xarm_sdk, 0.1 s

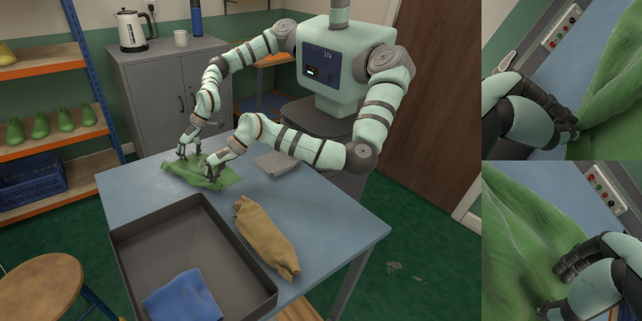R 606 -80 13, -3 0 -100, 100 6 -3, 33, tips 13 17 105, 18 62 105, 3 61 105. L 607 100 38, 17 -2 -98, -98 10 -17, 0, tips 14 -33 105, 18 -44 106, 5 -41 104. Base. Camera 858 672 576, -41 -68 -60, -85 52 -1
right.set_servo_cartesian([605.9, -80.0, 13.4, -178.3, 0.0, 93.2])
right.set_gripper_position(344)
right.move_thumb(12.8, 16.5, 104.6)
right.move_index(17.7, 62.3, 105.4)
right.move_middle(3.4, 61.3, 105.0)
left.set_servo_cartesian([607.4, 99.6, 38.4, -170.0, -0.3, -96.1])
left.set_gripper_position(0)
left.move_thumb(13.9, -32.8, 104.8)
left.move_index(17.9, -43.5, 105.9)
left.move_middle(4.7, -41.2, 104.2)
base.move(0.0, 0.0, 0.0)

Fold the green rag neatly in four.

right.set_servo_cartesian([602.9, -79.8, 10.8, -177.9, 0.1, 93.3])
right.set_gripper_position(258)
right.move_thumb(12.8, 20.5, 104.6)
right.move_index(17.7, 58.1, 105.4)
right.move_middle(3.4, 56.3, 105.0)
left.set_servo_cartesian([607.5, 99.4, 38.4, -170.0, -0.2, -96.1])
left.move_thumb(15.9, -60.6, 91.0)
left.move_index(15.5, -23.6, 95.6)
left.move_middle(3.7, -34.6, 100.9)
base.move(0.0, -0.2, 0.0)
